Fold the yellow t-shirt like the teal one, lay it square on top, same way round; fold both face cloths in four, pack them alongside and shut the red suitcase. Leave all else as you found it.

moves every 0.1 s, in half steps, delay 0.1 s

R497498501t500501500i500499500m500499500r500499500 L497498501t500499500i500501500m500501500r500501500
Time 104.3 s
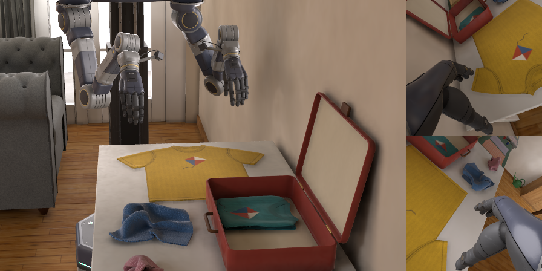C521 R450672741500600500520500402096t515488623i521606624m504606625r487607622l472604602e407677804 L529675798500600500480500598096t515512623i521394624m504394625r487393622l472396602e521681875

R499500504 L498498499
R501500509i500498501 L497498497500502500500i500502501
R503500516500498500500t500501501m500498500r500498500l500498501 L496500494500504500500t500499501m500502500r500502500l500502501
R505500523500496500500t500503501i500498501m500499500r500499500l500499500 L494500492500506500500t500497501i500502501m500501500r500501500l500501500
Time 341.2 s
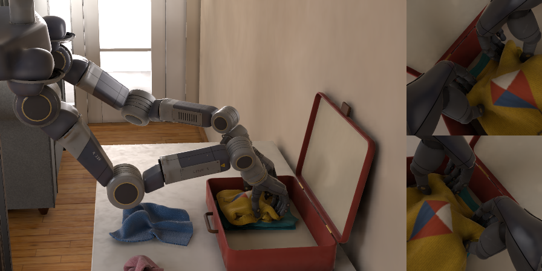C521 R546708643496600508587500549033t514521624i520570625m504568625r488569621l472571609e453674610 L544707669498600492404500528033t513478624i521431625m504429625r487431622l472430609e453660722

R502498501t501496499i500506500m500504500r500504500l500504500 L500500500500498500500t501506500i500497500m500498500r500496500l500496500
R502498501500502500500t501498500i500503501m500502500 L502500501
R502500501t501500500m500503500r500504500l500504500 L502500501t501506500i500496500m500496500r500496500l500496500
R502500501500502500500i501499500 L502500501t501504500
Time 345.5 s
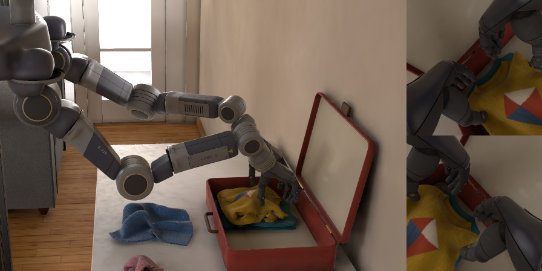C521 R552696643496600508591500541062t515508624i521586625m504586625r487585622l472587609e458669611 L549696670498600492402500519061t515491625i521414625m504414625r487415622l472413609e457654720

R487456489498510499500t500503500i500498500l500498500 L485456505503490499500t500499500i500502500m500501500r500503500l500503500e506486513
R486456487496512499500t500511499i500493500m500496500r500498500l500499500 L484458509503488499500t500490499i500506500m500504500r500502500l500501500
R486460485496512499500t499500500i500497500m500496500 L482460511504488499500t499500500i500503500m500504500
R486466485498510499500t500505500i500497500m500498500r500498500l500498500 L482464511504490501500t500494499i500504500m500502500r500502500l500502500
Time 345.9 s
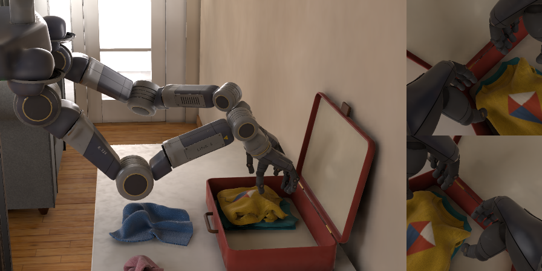C521 R549687641498600506594500533048t515517624i521579625m504582625r487581622l472583609e458669612 L546687672500600494401500510049t515483624i521420625m504417625r487419622l472417609e457652723

R488474485498508499500t500497500m500497500l500499500 L484472509502492501500t501490499i500507500m500504500
R491480488t500498500r500499500 L487480508t500502500i500501500m500502500
R494488494500502500500 L492488506500498500500m500502500
R497494497500502500500
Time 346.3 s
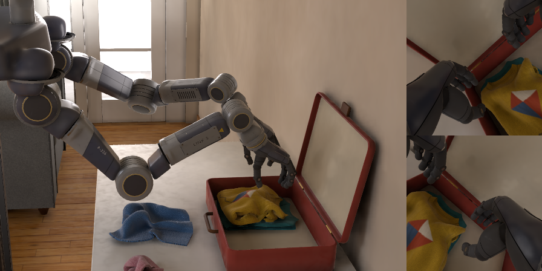C521 R548683638499600506596500529049t515515624i521579625m504579625r487580622l472582609e458669611 L543683674500600495400500506046t515483624i521422625m504420625r487420622l472418609e457652725

hold
hold
R499502502500498500500 L501504498
R502508507500496500500t500499500i500501500m500501500 L504508495500502500500i500499500l500499500
R505514510499494502500 L506514494499506502500
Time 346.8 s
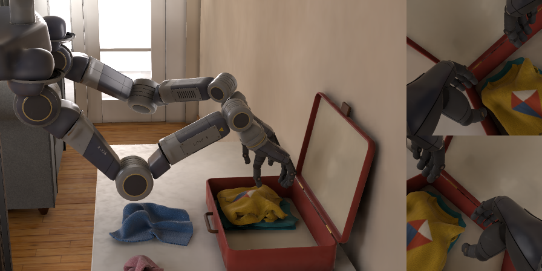C521 R548683638498600506596500530050t515515624i521579625m504579625r487580622l472582609e458669611 L544683674499600495400500506050t515486624i521421625m504420625r487420622l472418609e457652724

R506520513501492503500r500501500l500501500 L511520493499508502500t500501500i500499500m500499500r500499500
R508524513501492503500 L512526489499510504500
R508528513501492503500t500499500m500501500 L512528489499510504500t500501500i500499500
R506530513501490504500 L512528491497510501500
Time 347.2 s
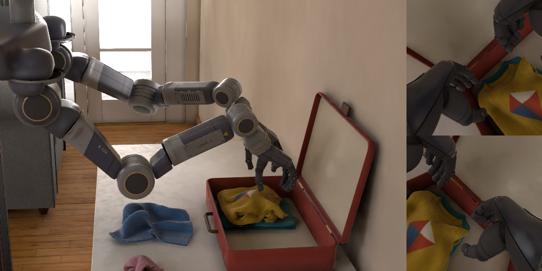C521 R550688641496600506594502534051t515514624i521580625m504580625r487580622l472583609e459668612 L546688672497600494401498512051t515486624i521420625m504420625r487420622l472417609e458651722

R505530510501488504500t500499500i500501500r500501500l500501500 L509530493497510501500t500501500i500499500m500499500r500499500l500499500
R504528508501490503500 L504530495499510504500
R500530506501492503500 L501530496499510504500
R499532504499492502500 L501530496
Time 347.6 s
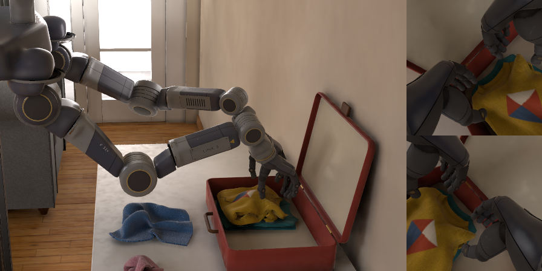C521 R551695643492600506591505542053t515513624i521581625m504581625r487581622l472584609e460667612 L549695670493600493402495520053t515487624i521419625m504419625r487419622l472416609e458651718

R497532501 L499532497500504500500
R496532501 L496530499500502500500
R496532501 L496530501
R494528500 L496528501
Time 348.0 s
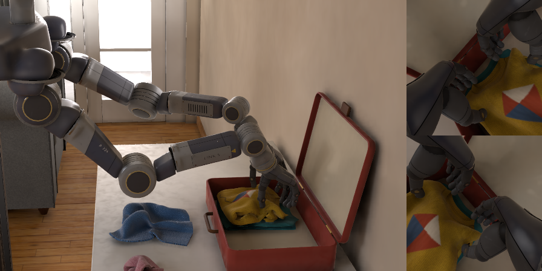C521 R551703644491599505589506545053t515513624i521581625m504581625r487581622l472584609e459668611 L549703670492599493403494523053t515487624i521419625m504419625r487419622l472416609e458654717

R494524500 L496524501
R494518500 L494518500
R496512501 L494512498
hold
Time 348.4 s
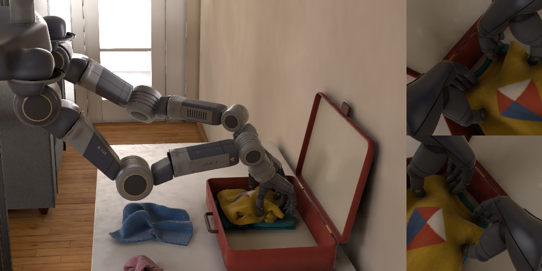C521 R550708644491599505589505545053t515513624i521581625m504581625r487581622l472584609e458670611 L548707670492599493403494523053t515487624i521419625m504419625r487419622l472416609e457655716

Lt501501500
Rt501499500
hold
R498500499
R498502499499500502500 L497504501499500502500
R498504499 L497506501
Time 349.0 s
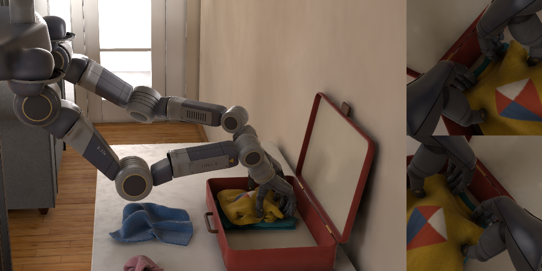C521 R550709644491599505589506545053t515513624i521581625m504581625r487581622l472584609e458669611 L548708670492599493403494523053t515487624i521419625m504419625r487419622l472416609e457655716

R498504499499500502500 L498504499
L498502499502500501500t501502501
Rm500501500
hold
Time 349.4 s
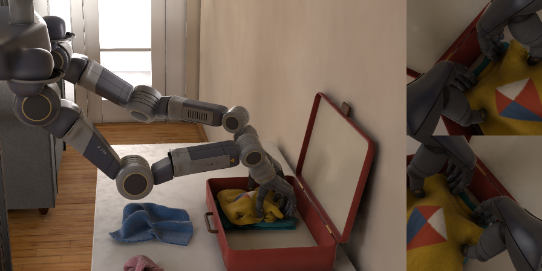C521 R550709644490599505589506545053t515513624i521581625m504580625r487581622l472584609e458669611 L548708670491599494403493523054t515488625i521419625m504419625r487419622l472416609e457654715

Rt500499501i500501500
Rt500496501i500503500m501504501r500502500l500502500 Lt501503500i500498500m501498500r500498500l501498500
R498504499i500504500 L498504499
R500504500t500495500i500506500m501507501r500504500l500503500 L500504500t501505499i500496500m501496500r500497500l500497500
R502504501m500507501 L502502501t501505499m500495500
R504504499499502502500t500496499i500507500m500510501r500504500l501503500 L502502501500498500500t501507499i500497500m500494500r500496500l500498500
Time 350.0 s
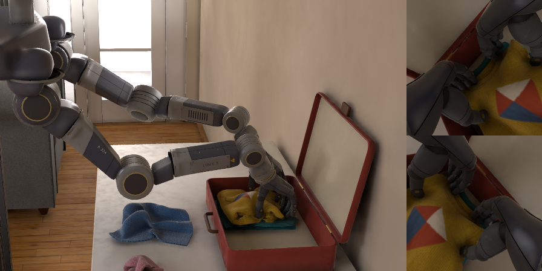C521 R551709644490599505589506545061t515508625i521585625m505583625r487585622l472587609e459669611 L549708670491599494403492523060t515491624i521416625m505416625r487416622l472413609e458654714

Rt500498500m499510501 L502504501t501506500i500498500m499494500l500498500
R503504499500502500500t500497500i499507500m499512501r500504500l500503499 L502504501t500506500i500497500m499493500r500496500l500497499
R504504499m499511500 L502502501498498499500t500505500
Rt500497500i500503500m499512500r500504500l500504499 L502502501t500506500i500496500m500492501r500497500l500497499
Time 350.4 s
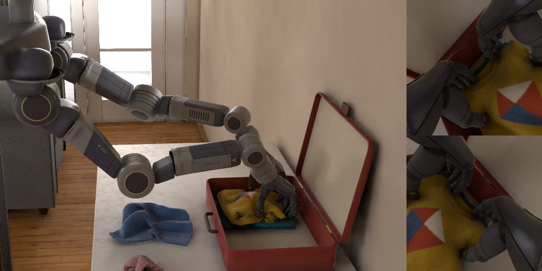C521 R552709644491599505590506543072t515504625i521592625m504589625r487589622l473589609e459668612 L550709670491599493403493521069t516496624i521413625m504412625r487412622l473412610e458653714

R503506499499502502500i500499500m499511500 L502504501500498500500m500493501
R503506499t500497500i501501500m499511500r500504500l499506498 L502502501t500505500i500497500m500492501r500497500l500495498
R504506499 L502504501t500504500m499492500l500497499
R504506499499502502500t500496500i500503500m499510500r500504500l499505498 L504504499500498500500t500505500i500497500m499490500r500497500l500497499
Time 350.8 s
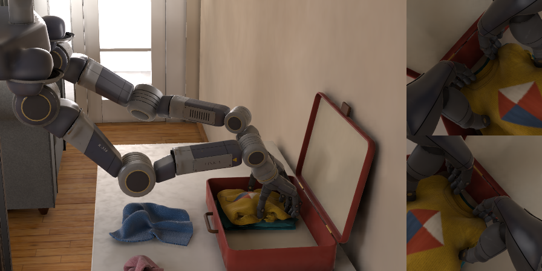C521 R553709644491599505590506543077t515502625i521593625m504595625r487593622l473593608e460667612 L550708670491599493402493521075t515500624i521409625m504409625r487409622l473409608e459653713

R503506499
R503506499l500502499 L502504501t500502500m500491500
hold
Rt500502500i500498500m500500501r500495500l500496501 Lt500499500
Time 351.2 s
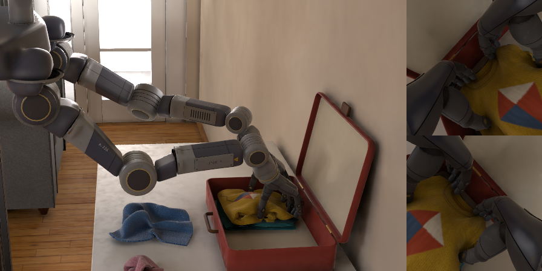C521 R554709644491599505591506542084t515498625i521595625m504599625r487596622l472595607e461666612 L551708670491599493402493520082t515503624i521407625m504406625r487407622l472405607e459652712

Rt500507501i500496501m500497501 Lt500496501i500502501m500499501r500506500l500505502
Rt500512501i500494501m500495501 Lt500491501i499505500m500503500
Lt500489501i499506500m500504500
Rt500504500r500499500 Lt500489501i500505500
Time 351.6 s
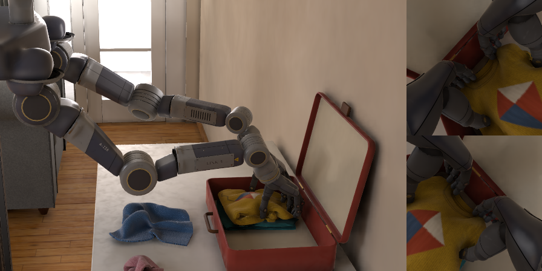C521 R554709644491599506591506542071t515508626i521590626m504596625r487591622l473589609e461666612 L551709670491599493402493520073t515497625i521412626m504407625r487412622l472410609e459652712

Rt500499499m500497500r500498500l500502499 L497504501t500492500i500503500m500504500r500502500l500502500
Rt500496499i500500499 Lt500496500r500503500l500503500
R494504498r500498500l500502500 L497502501t500499500i500500499
R494496498499502502500i500500499m500496500r500497500l499501500 L497494501501498498500m500503501r500503500l500502500
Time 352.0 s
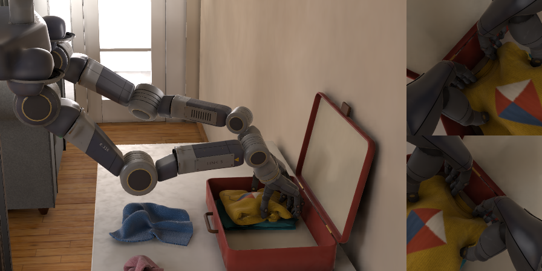C521 R554709644491599506591506542072t515506625i521590626m504596625r487589622l473587610e461666612 L551709670491599493402493520067t516494625i521414626m504409625r487414622l472413609e459652712

R494486498500502500500 L495484502t499500500l500502500e500496513
R496470501501502496500t500498500i500501500r500501500l499502499 L495470502499498496500r500502500
R494458500504502495500t500496500i500503500m500501500r500505500l500505498 L494458500498498493500t500501500i500500501m500501500
R491452497504504495500t500494500i500505500r500508500l500507497 L491454501498496493500t500506499i500493501m500495500r500489500l500490498
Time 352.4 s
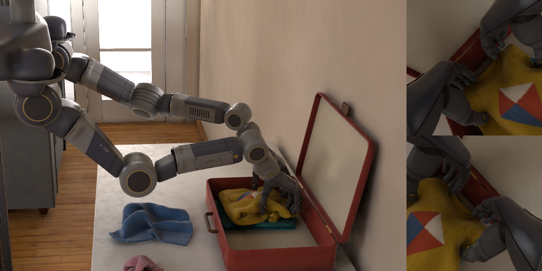C521 R554704643493600506591504541072t515504625i521590625m504592625r487588622l472589609e460667612 L551704670494600493402495518066t515494625i521414625m504412625r487417622l472415609e459652715

R491452495502504494500t500498500i500501500m499500500r500504500l500505498 L490454503498496493500t500504499i500495500m500497500r500491500l500491498
R493454495499506496500m500499500 L490456503499496496500
R491460495499506497500t501503499i500496500m500496500r500497500l499501500 L490460503501494498500i500499500r500501500l500501501
R489462494499506497500t501502500i500498500m500498500r500497500 L488460504503492499500t500493501i500503501m500503500l500502501
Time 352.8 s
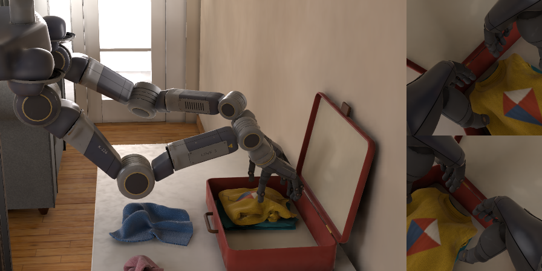C521 R552693642497600508593500537075t515502625i521592625m504592625r487593622l473591609e459668612 L549694670499600492401500514074t515498624i521408625m504409625r487408622l472407608e458652720

R488464492498506499500t501512500i500493500m500496500r500495500l499499500 L483462507504494499500t500496500i500505500m500504500r500504500l500504502
R485464488498506499500t500503500i500498500m500499500 L482466509503494499500t500492500i500504500m500501500
R486468487498508499500t500512500i500494500m500496500r500496500l500497501 L482470509502494501500t501484499i500508500m500503500r500504500l500504501e501490515
R486476487498506499500t499499500i500498500m500496500r500497500 L480474510502494501500t500499500i500501500m500501500
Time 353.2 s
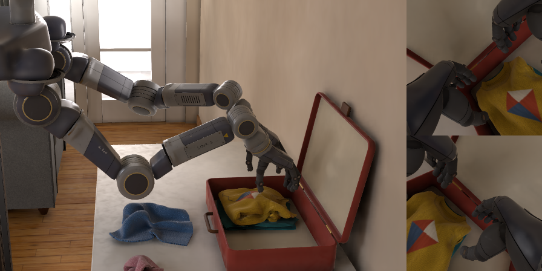C521 R550686640498600506595500532064t515509625i521587625m504589625r487588622l472590609e458669611 L546686672499600494400500509061t515488624i521414626m504411625r487413622l472411609e457651723

R487480489498504499500t500506500i500496500m500498500r500497500l500497500 L482478509502494501500t500493500i500506500m500505500r500503500
R488486492498504499500t500497500i500499500m500497500l500500499 L485486505502496501500t499507500i500499500m500503500l500499499
R492490493l500500499 L490490505t500504500l500497499
R495494496l501500500 Li500498500
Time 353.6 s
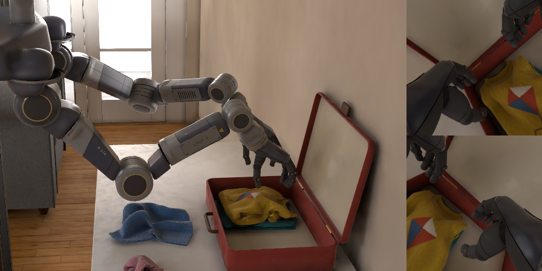C521 R548683638499600505596500529059t515511625i521584625m504585625r487585622l472588609e458670611 L543683674500600495400500506057t515488625i521416626m504415626r487415622l473417611e457651725

Rl500499501
hold
Ll499496499
R496498499t500501500i500499500 L494498498
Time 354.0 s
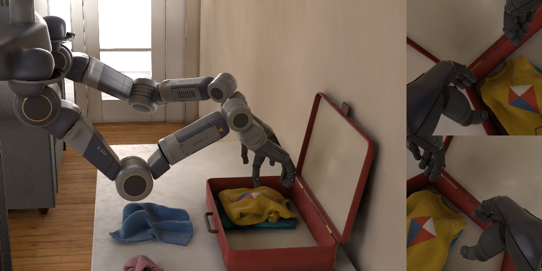C521 R548683638499600505596500529059t515510625i521584625m504584625r487585622l472587610e458670611 L543683674499600495400500506059t515490625i521416626m504415626r487415622l474416611e457651725

R484498497t500500499i500501500 L484498499
R469498491i500499500r500499500l500499500 L471498498t500499500r500501500l499499499
R453496488m500499500 L452496498t500495500i500502500m500502500l499499499
R440496483t500501500m500500501r500498500l500498500 L437494497502498501500t500499500r500501500l499498499
